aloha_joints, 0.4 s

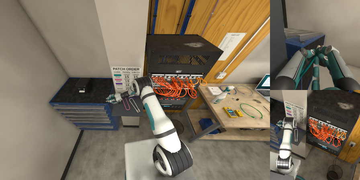R joints -13 65 84 92 65 -96, 640 363 1036, 5 93 -35, 78 19 59, 8, tips 0 -8 146, 16 -3 146, 8 12 146, -4 13 143, -10 -3 143. Torso joints 866. Base. Camera 23 176 1813, 68 -10 -73, -15 -99 0
[-0.220, 1.126, 1.465, 1.602, 1.127, -1.669, 0.05, 0.000, -0.008, 0.146, 0.016, -0.003, 0.146, 0.008, 0.012, 0.146, -0.004, 0.013, 0.143, -0.010, -0.003, 0.143, 0.866, 0.000, 0.000, 0.000]

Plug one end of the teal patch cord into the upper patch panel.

[-0.223, 1.145, 1.448, 1.653, 1.127, -1.710, 0.00, 0.000, 0.014, 0.129, 0.003, -0.001, 0.138, -0.002, -0.003, 0.135, 0.001, -0.002, 0.135, 0.005, 0.002, 0.133, 0.866, 0.000, 0.000, 0.000]
